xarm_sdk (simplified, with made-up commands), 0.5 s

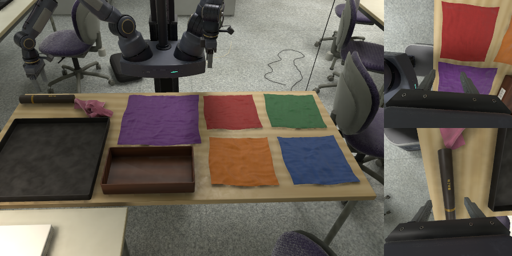R 330 -575 110, 0 0 -100, 100 0 0, 80. L 341 225 230, 0 0 -100, 100 0 0, 61. Base. Camera 1567 88 927, -74 4 -67, 4 100 1
right.set_servo_cartesian([329.7, -575.2, 110.0, -179.7, 0.0, 89.7])
right.set_gripper_position(618)
left.set_servo_cartesian([340.8, 225.1, 230.0, 180.0, 0.0, 89.8])
left.set_gripper_position(472)
base.move(0.0, 0.0, 0.0)

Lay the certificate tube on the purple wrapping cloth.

right.set_servo_cartesian([330.3, -575.1, 67.9, -180.1, -0.3, 89.8])
right.set_gripper_position(548)
left.set_servo_cartesian([340.5, 225.2, 230.1, 179.9, 0.1, 90.0])
base.move(-0.1, -0.1, 0.0)
